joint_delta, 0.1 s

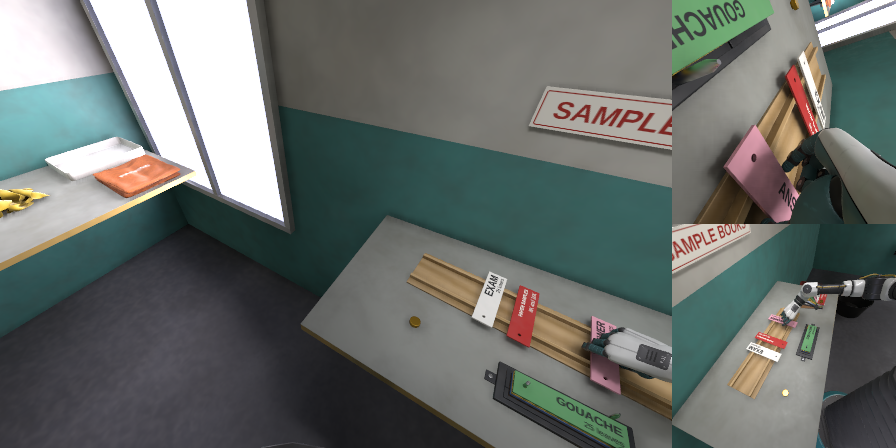R joints 0 64 75 103 -50 -101, 437 -572 29, 45 -24 -86, 48 88 1, 35, tips 15 13 124, 15 81 126, 6 44 74, -10 40 65, -21 39 59. Torso joints 409. Base. Camera 79 5 662, 76 11 -64, 14 -99 -1

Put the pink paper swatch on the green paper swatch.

R500501501500500501495t500503500i500495500m500500500r500500500l500500500 B500500500
